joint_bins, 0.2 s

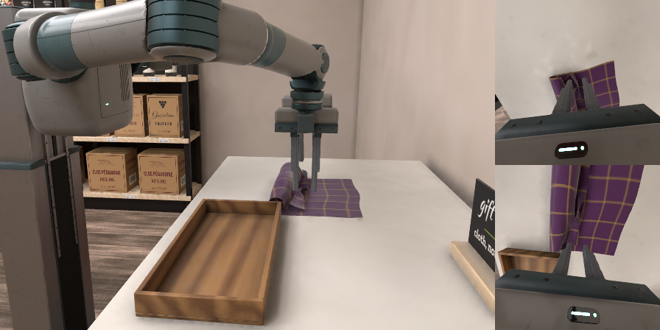R joints 96 33 -103 99 -86 80 -25, 623 -162 61, 0 0 -100, 100 -1 0, 28. L joints 94 24 -99 96 90 -83 -22, 626 85 68, 4 4 -100, 100 -7 4, 24. Torso joints 691. Base. Camera 637 -1079 333, -15 96 -24, 99 15 -1

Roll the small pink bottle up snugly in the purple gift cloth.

137 132 129 119 138 135 114 100 137 123 124 141 116 123 126 48 127 128 128 128
